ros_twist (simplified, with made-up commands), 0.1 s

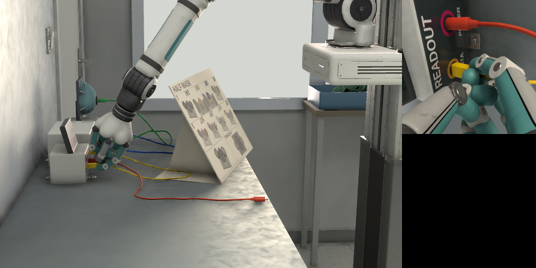R 760 108 51, 46 -14 -87, -43 83 -36, 21, tips 0 32 91, 14 -4 148, 6 11 147, 8 -8 129, 18 4 106. Base. Camera 615 1827 515, -8 -97 -22, -100 8 1

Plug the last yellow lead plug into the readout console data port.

twist: {linear: {x: -0.004, y: -0.001, z: 0.001}, angular: {x: 0.00, y: 0.00, z: 0.00}}
gripper: {position: 0.021}
thumb: {thumb_x: 0.000, thumb_y: 0.000, thumb_z: 0.000}
index: {index_x: 0.011, index_y: 0.016, index_z: 0.009}
middle: {middle_x: 0.013, middle_y: 0.004, middle_z: 0.007}
ring: {ring_x: 0.000, ring_y: 0.000, ring_z: 0.000}
little: {little_x: 0.000, little_y: 0.000, little_z: 0.000}
cmd_vel: {linear: {x: 0.000, y: 0.000}, angular: {z: 0.00}}
